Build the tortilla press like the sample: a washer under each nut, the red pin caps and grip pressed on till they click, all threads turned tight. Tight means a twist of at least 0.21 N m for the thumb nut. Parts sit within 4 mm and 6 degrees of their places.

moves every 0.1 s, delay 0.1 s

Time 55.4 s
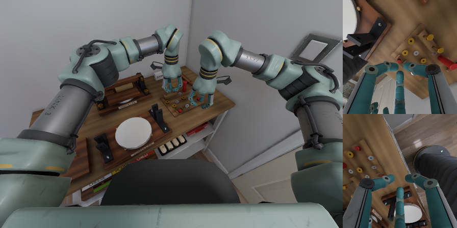C551 R530593346502600505459505409027t500478646i519511647m481511646e592548317 L497595374500600499477501597022t500521645i515491644m485491644e447538325

L506526506501505500500
L502527502
L500528499
L499528499
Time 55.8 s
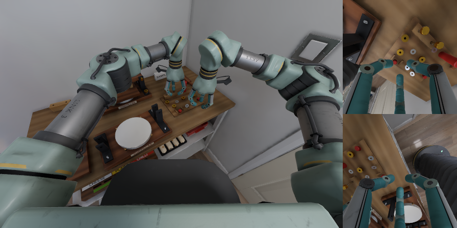C551 R529593346502600505459505409027t500478646i519511647m481511646e592548317 L501603378499600500484500599036t500526647i522487647m477487647e454543324

L499529498
L499528498
L499528497
L498528498
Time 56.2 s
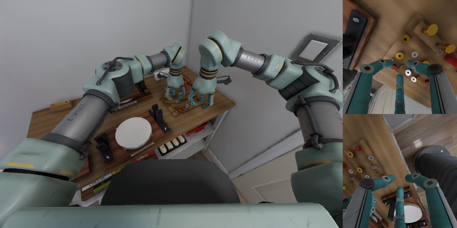C551 R529593346502600505459505409027t500478646i519511647m481511646e592548317 L501612378499600500485500599036t500526647i522487647m477487647e455549325

L498528498
L498527498
L499522498
L499514498
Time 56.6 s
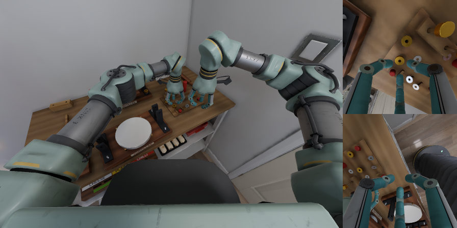C551 R530593346502600505459505409027t500478646i519511647m481511646e592548317 L501622378499600500484500599036t500526647i522487647m477487647e455555324

hold
hold
hold
hold
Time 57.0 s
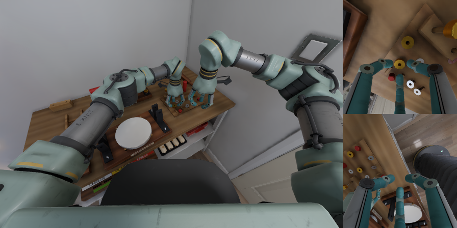C551 R529593346502600505459505409027t500478646i519511647m481511646e592548317 L501625378499600500484500599036t500526647i522487647m477487647e456557324

hold
hold
L497498497
hold
L496498497
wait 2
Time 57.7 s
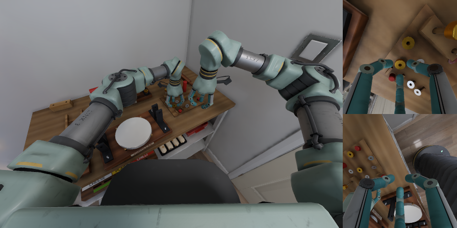C551 R529593346502600505459505409027t500478646i519511647m481511646e592548317 L501625378499600500484500599036t500526647i522487647m477487647e455557324

hold
L500503497500500499500
L501508497
L501513497
L500514497
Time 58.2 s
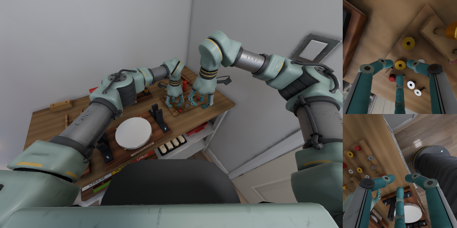C551 R529593346502600505459505409027t500478646i519511647m481511646e592548317 L501626378500600500485500599036t500526647i522487647m477487647e455558324

L499511497
hold
hold
hold
